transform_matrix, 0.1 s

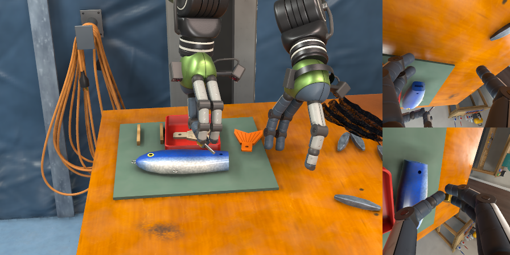R 608 43 79, 70 18 -69, 60 37 71, 3, tips 0 -10 144, 12 7 144, -12 13 147. L 591 186 48, 33 -19 -93, 87 45 21, 100, tips 0 59 145, 12 -58 146, -12 -58 146. Camera 1411 119 516, -88 -11 -46, -11 99 -3
right matrix: -0.380 0.602 0.702 0.608 0.912 0.368 0.178 0.043 -0.151 0.709 -0.689 0.079; gripper: 0.003; thumb: 0.000 -0.010 0.144; index: 0.012 0.007 0.144; middle: -0.012 0.013 0.147
left matrix: -0.378 0.867 0.325 0.591 0.873 0.451 -0.187 0.186 -0.308 0.213 -0.927 0.048; gripper: 0.100; thumb: 0.000 0.059 0.145; index: 0.012 -0.058 0.146; middle: -0.012 -0.058 0.146

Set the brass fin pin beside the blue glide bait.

right matrix: -0.616 0.409 0.673 0.601 0.676 0.713 0.185 0.040 -0.404 0.569 -0.716 0.080; gripper: 0.000; thumb: 0.000 -0.004 0.142; index: 0.012 0.006 0.144; middle: -0.012 0.003 0.143
left matrix: -0.378 0.867 0.325 0.591 0.873 0.451 -0.187 0.186 -0.308 0.214 -0.927 0.048; thumb: 0.000 0.060 0.145
